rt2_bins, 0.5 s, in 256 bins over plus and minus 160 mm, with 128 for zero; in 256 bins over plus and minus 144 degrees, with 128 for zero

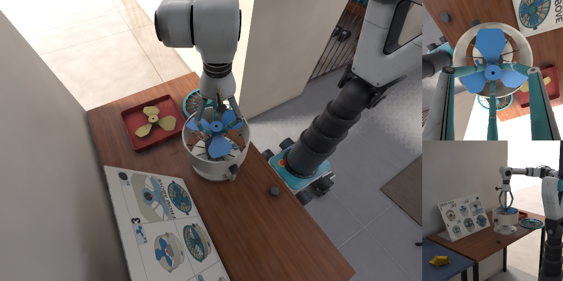R 499 -120 952, 0 0 -100, 56 -83 0, 32, tips 0 -22 198, 20 11 199, -18 11 199. Camera 680 168 1414, -26 -47 -84, -86 51 -2

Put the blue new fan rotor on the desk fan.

0 128 128 118 128 128 128 230 128 128 128 128 128 128 128 128 128
